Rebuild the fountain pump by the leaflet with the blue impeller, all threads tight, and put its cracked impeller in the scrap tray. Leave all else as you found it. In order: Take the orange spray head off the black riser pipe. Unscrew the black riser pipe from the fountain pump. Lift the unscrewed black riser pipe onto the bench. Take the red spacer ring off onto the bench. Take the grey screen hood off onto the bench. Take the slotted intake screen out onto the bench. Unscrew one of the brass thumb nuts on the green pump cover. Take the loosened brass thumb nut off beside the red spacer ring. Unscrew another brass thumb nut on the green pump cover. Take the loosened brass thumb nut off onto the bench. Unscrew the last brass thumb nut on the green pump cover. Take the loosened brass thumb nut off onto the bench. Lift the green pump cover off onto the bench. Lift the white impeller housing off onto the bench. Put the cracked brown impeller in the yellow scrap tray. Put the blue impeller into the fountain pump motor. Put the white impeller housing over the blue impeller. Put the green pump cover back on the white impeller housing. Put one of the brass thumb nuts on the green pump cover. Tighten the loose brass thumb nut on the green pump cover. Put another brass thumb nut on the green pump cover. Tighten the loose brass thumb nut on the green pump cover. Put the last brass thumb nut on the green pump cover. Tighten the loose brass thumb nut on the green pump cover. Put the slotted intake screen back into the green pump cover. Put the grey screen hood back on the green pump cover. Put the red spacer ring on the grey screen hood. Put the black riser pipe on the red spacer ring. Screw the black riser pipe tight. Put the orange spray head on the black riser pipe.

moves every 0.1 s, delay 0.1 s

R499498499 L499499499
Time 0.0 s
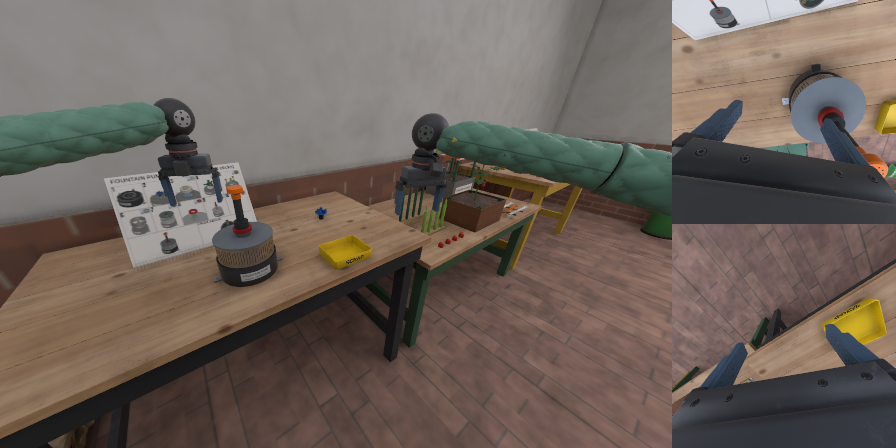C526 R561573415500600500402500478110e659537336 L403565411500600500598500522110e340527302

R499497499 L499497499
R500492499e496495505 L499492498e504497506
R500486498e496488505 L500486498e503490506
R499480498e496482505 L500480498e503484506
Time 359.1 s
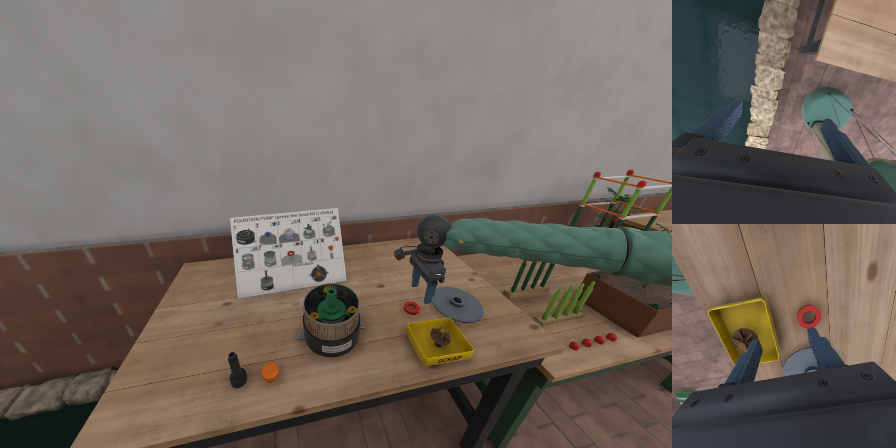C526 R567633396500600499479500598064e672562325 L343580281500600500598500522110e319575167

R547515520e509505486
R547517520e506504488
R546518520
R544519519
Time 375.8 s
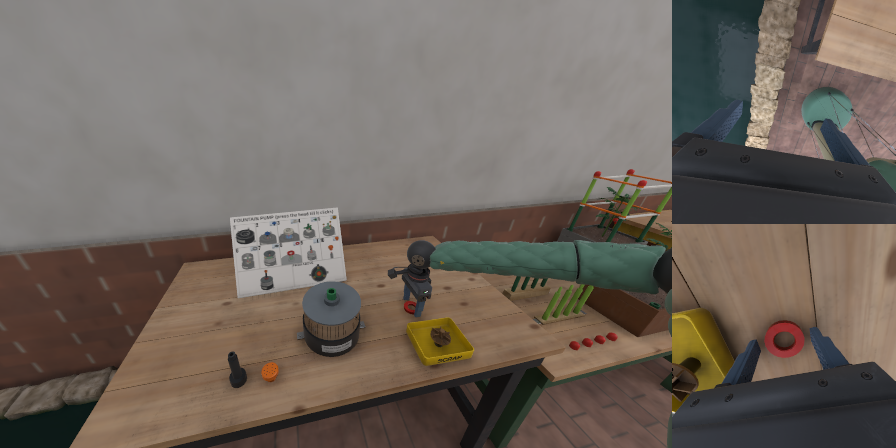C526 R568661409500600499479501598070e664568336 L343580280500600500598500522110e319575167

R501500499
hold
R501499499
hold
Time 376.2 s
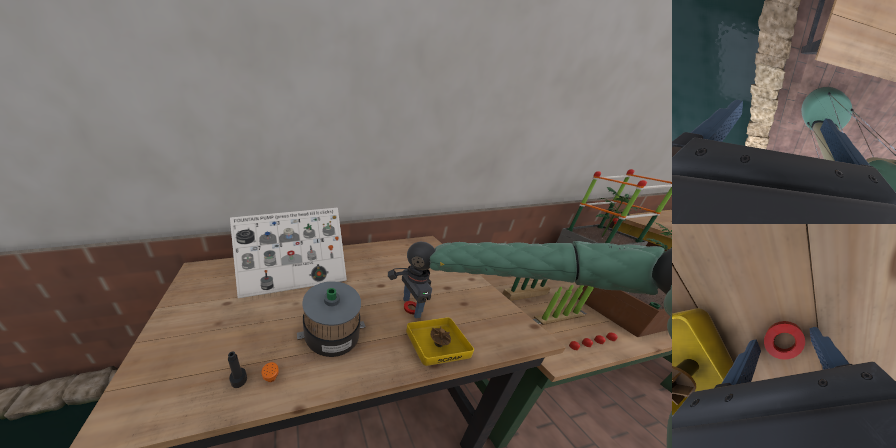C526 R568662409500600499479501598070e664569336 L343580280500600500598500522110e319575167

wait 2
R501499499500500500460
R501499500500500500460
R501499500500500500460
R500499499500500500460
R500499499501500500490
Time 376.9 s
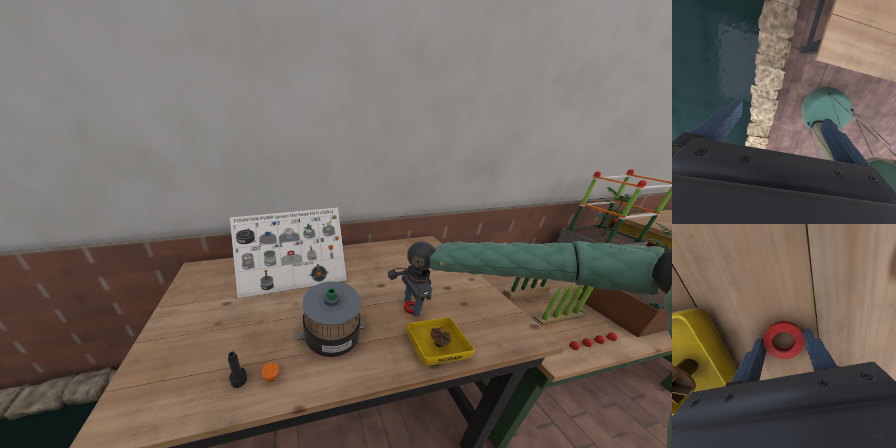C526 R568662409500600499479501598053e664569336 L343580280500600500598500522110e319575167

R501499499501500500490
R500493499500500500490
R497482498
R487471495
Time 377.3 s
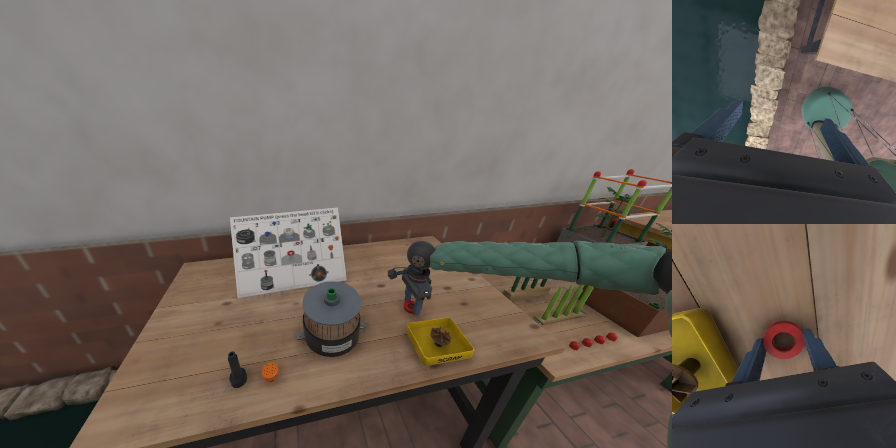C526 R568661409500600500479500598053e664569336 L343580280500600500598500522110e319575167

R474465490
R465462487e486487517
R462465486
R459466486
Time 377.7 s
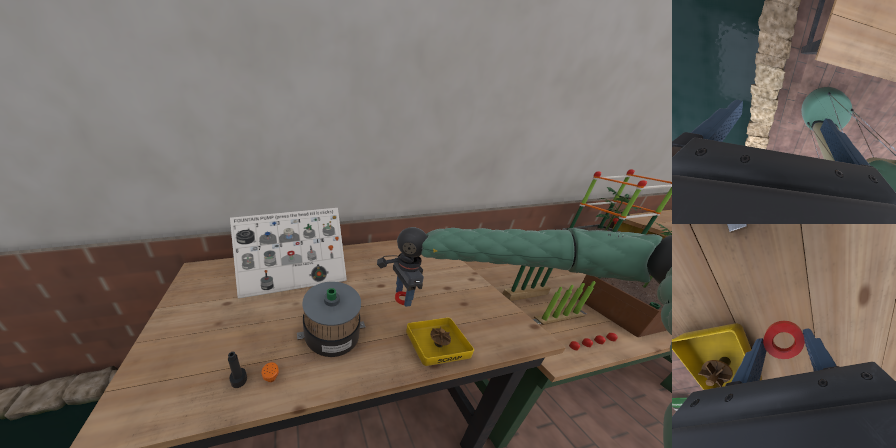C526 R556646405500600500479500598053e661565339 L343580280500600500598500522110e319575167

R458468485
R457468485e475488524
R458470485e473487524
R457471485e470488525
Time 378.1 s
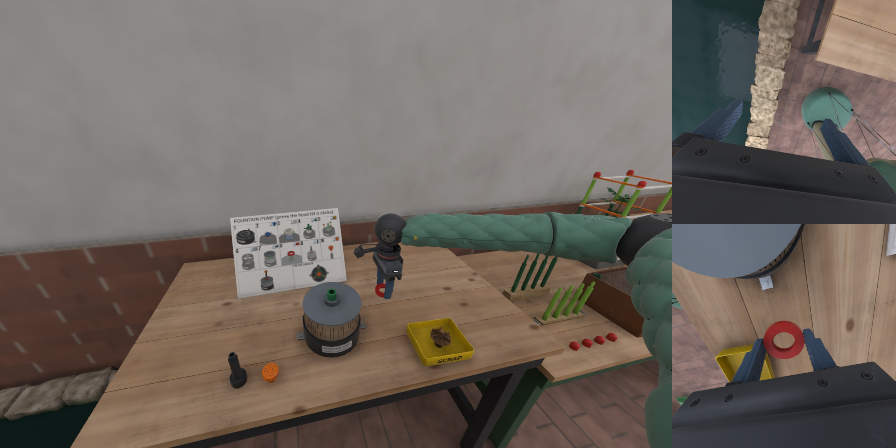C526 R537632399500600500479500598053e653560347 L343581280500600500598500522110e319575167

R457473485e468488525
R455473484
R455476483
R456481484
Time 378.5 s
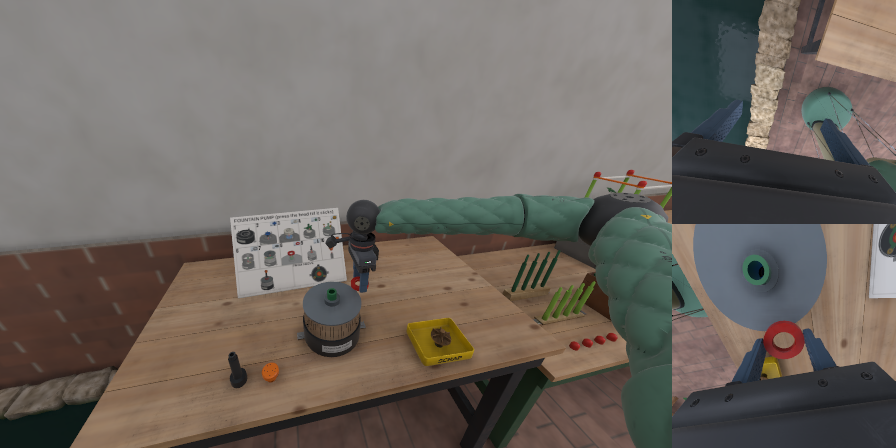C526 R517620392500600500479500598053e640553358 L344580280500600500598500522110e319575167

R456487485e459492524
R466496488
R480504492
R493508496
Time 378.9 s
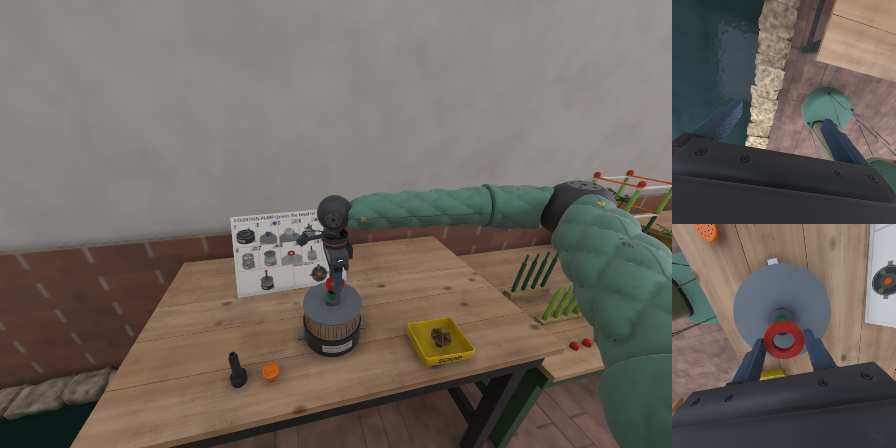C526 R500617386500600500479500598053e626550366 L344581280500600500598500522110e320575167

R500504498
hold
R501499499
hold
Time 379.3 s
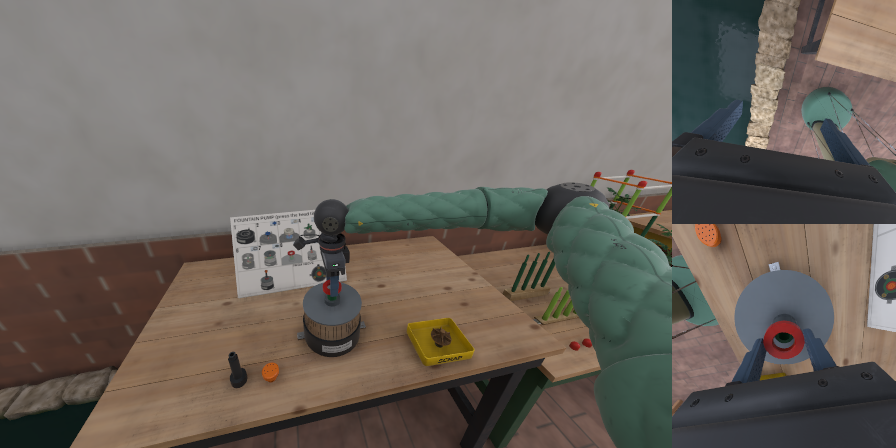C526 R499619386500600500479500598053e624551367 L344580280500600500598500522110e319575167

hold
hold
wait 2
R502499499
hold
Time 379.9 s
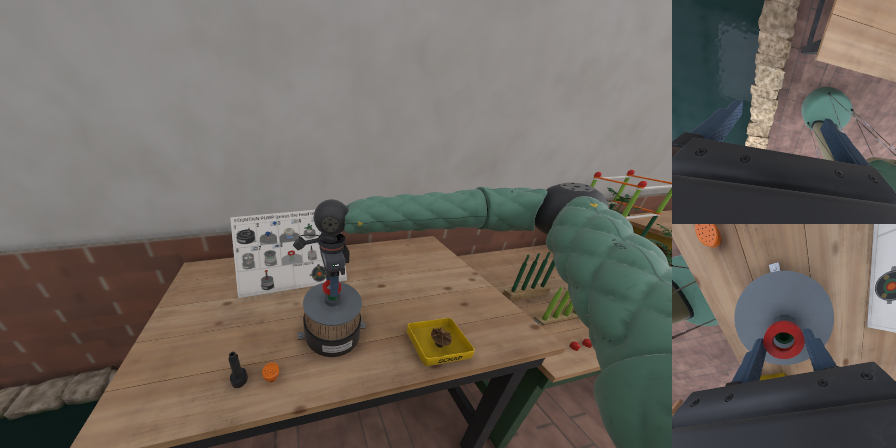C526 R499619386500600500479500598053e624551368 L344580280500600500598500522110e319575167

R502498499
hold
hold
R501505500
R501510500
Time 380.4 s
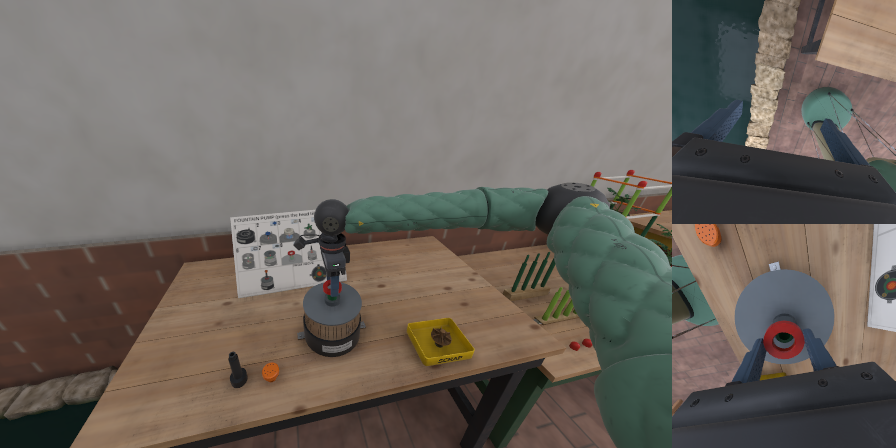C526 R499619386500600500479500598053e624551367 L344580280500600500598500522110e319575167

R501511499
R501509499
R501511499
R501512499
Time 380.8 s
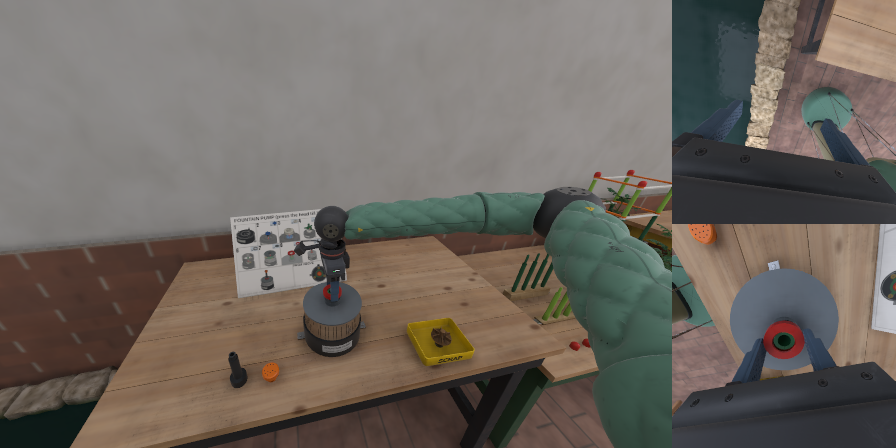C526 R499623386500600500479500598053e624554368 L344580280500600500598500522110e319575167

R502508499
hold
hold
R501500499500500500517
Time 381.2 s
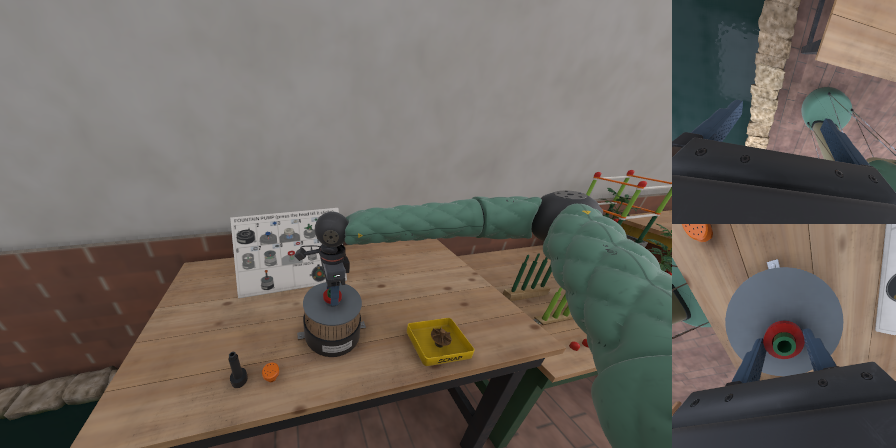C526 R499627386500600500479500598053e624556368 L344580280500600500598500522110e319575167

hold
hold
hold
R501497499
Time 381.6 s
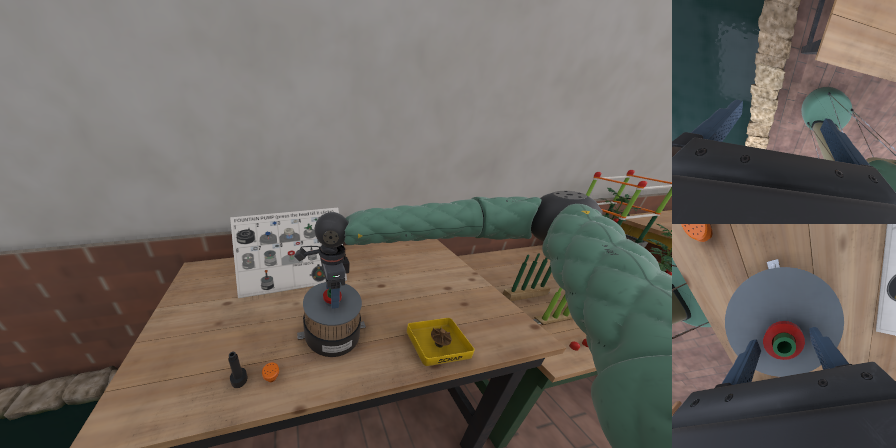C526 R499627386500600500479500598070e623556368 L344580280500600500598500522110e319575167

R501487499e498494501
R500477499500500500470e497489501
R495475496e492487503
R487479490500498500500
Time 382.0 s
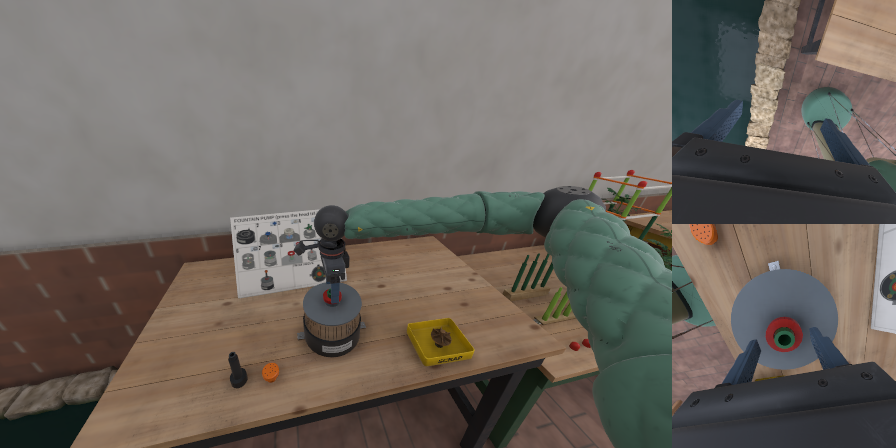C526 R499621385500600500479500598068e623553368 L344580280500600500598500522110e319575167

R474487482500496500500
R463494476500494500500
R458499473500493500500
R458503472500493500500e455499517
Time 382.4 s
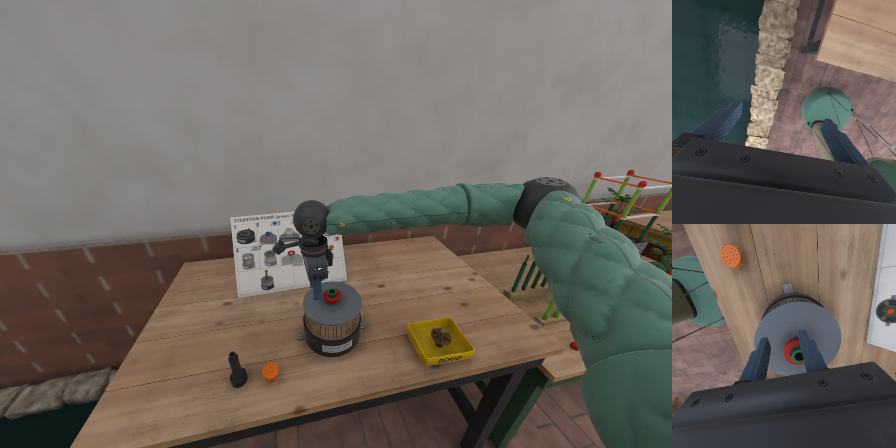C526 R488617379500600500474500596040e613550372 L344580280500600500598500522110e319575167

R459506472500493501500
R459507471500493501500
R459509472500493500500
R458510472500493500500
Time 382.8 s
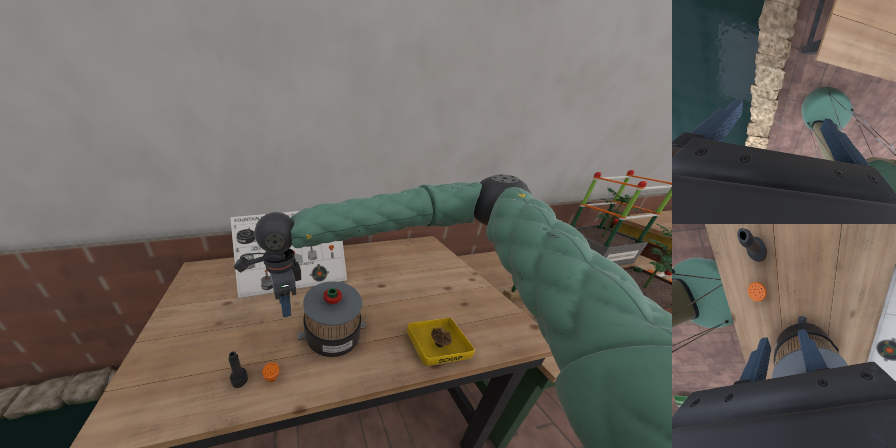C526 R467620365500600500462500593040e595550379 L344580280500600500598500522110e320575167

R458512472500493501500e448507509
R460514473500494501500
R463516475500494501500
R468517478500495501500
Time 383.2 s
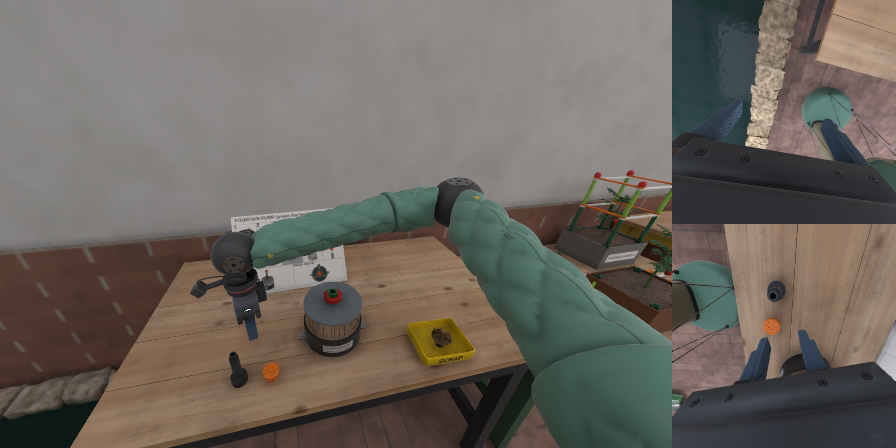C526 R449626353500600500453501588040e573553382 L344580280500600500598500522110e320575167

R478516485500497500500
R489512491
R496507496
R500502498500500501500
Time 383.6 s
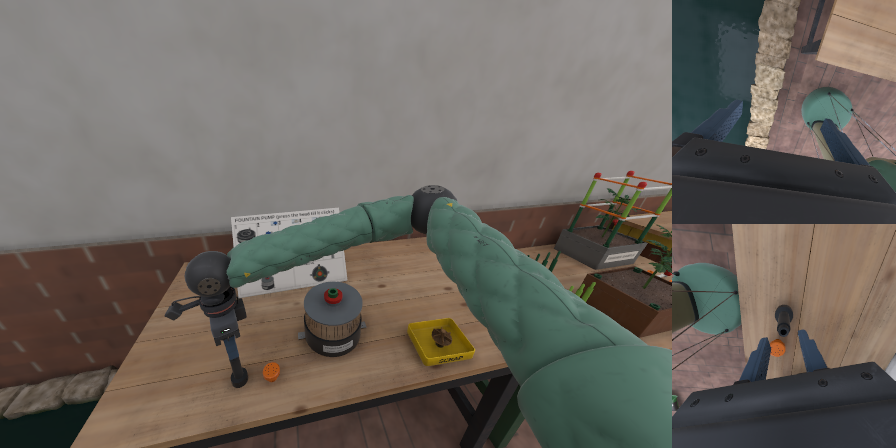C526 R441633348501600499450501587040e561557383 L345580280500600500598500522110e320575168

hold
hold
hold
hold
